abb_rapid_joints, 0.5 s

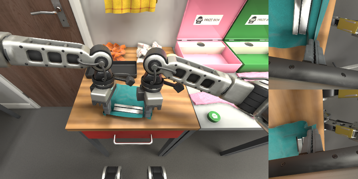R joints 56 24 -70 108 -102 104 163, 320 -49 839, -27 4 -96, -96 -11 27, 2. L joints 88 31 -106 108 -83 81 -24, 334 102 839, -27 4 -96, -95 15 27, 2. Torso joints 382. Base. Head 0 52. Camera 115 0 1248, 62 0 -79, 0 -100 0
T_ROB_R: MoveAbsJ [56.2,24.1,-70.2,107.5,-101.9,103.8,162.6], vmax, fine, tool0;
T_ROB_R: g_MoveTo 1.7;
T_ROB_L: MoveAbsJ [87.5,31.4,-105.6,108.3,-82.5,80.7,-24.1], vmax, fine, tool0;
T_ROB_L: g_MoveTo 2.1;
Set_torso [382.0];
Set_base [0.0,0.0,0.0];
Set_head [0.0,52.0];

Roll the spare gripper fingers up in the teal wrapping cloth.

T_ROB_R: MoveAbsJ [60.2,23.4,-72.3,97.7,-91.1,102.9,156.9], vmax, fine, tool0;
T_ROB_R: g_MoveTo 0.0;
T_ROB_L: MoveAbsJ [86.0,26.5,-104.2,94.9,-73.2,87.7,-32.7], vmax, fine, tool0;
T_ROB_L: g_MoveTo 5.2;
